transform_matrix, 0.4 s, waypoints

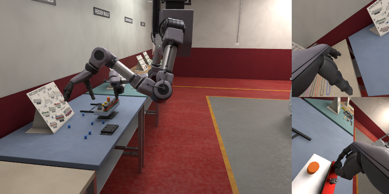R 352 -501 118, 1 1 -100, -36 -93 -1, 10, tips 14 29 124, 22 63 125, 5 45 62, -12 43 56, -28 40 51. L 498 375 336, 0 0 -100, -100 0 0, 96, tips 15 12 123, 26 -105 124, 5 -106 125, -16 -106 122, -40 -102 103. Base. Camera 293 1498 615, -9 -97 -24, -100 9 1
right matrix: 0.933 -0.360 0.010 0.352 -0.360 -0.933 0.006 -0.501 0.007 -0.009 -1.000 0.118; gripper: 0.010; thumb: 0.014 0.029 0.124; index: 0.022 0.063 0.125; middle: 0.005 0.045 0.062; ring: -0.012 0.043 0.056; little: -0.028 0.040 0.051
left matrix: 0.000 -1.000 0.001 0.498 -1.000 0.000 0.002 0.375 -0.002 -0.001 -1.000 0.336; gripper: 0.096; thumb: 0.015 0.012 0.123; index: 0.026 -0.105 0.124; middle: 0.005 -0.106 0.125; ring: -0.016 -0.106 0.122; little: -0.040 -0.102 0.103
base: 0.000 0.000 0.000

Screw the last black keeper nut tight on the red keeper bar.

right matrix: 0.820 -0.573 0.001 0.353 -0.573 -0.820 -0.003 -0.500 0.003 0.002 -1.000 0.119; gripper: 0.012; thumb: 0.015 0.027 0.124; index: 0.022 0.064 0.125; ring: -0.012 0.042 0.056; little: -0.027 0.040 0.051
left matrix: 0.000 -1.000 0.000 0.498 -1.000 0.000 0.000 0.375 0.000 0.000 -1.000 0.336
